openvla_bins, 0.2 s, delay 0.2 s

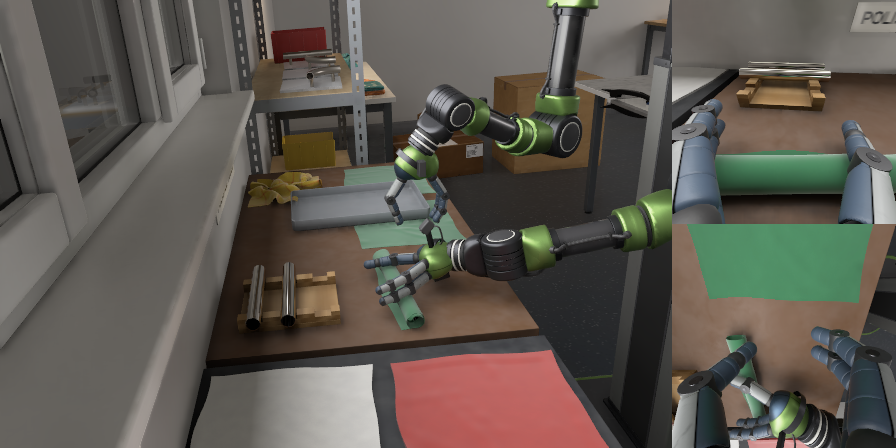R 172 -17 1245, 7 92 39, 99 -13 11, 60, tips 0 -39 145, 12 38 147, -12 38 147. L 79 102 1110, -95 31 -2, -12 -30 95, 126, tips 0 75 145, 12 -74 147, -12 -74 146. Base. Camera 1370, -7 -92 -39

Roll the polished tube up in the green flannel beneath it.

128 128 128 128 128 128 122 128 128 128 128 128 128 128 128 128 121 130 128 128 128 128 255 128 128 128 128 128 128 128 128 128 128 128 128
